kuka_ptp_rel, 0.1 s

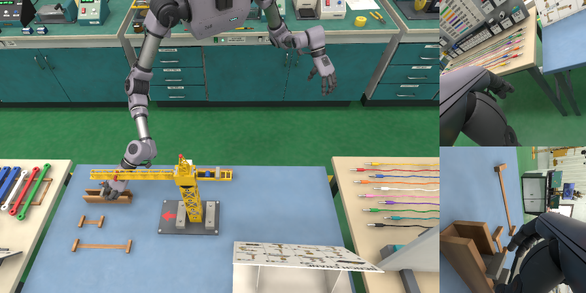R joints -5 35 71 -26 -57 33, 351 -693 809, -37 -63 -68, 86 -51 -1, 50, tips 15 14 124, 23 79 125, 5 79 125, -11 41 66, -27 37 59. L joints -11 28 138 19 -87 20, 396 330 969, 0 0 -100, -100 0 0, 96, tips 15 12 123, 26 -105 124, 5 -106 125, -16 -106 122, -40 -102 103. Torso joints 494. Base. Camera 1079 -516 1802, -56 26 -79, 47 88 -4

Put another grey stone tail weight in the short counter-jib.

R: PTP_REL {A1 0.45, A2 -0.49, A3 -1.25, A4 -0.82, A5 0.79, A6 0.47}
R: GRIP(38.0)
R: SET_thumb({thumb_x 0.0, thumb_y 3.2, thumb_z 0.0})
R: SET_index({index_x -0.5, index_y -3.2, index_z 0.0})
R: SET_middle({middle_x 0.0, middle_y -3.2, middle_z 0.0})
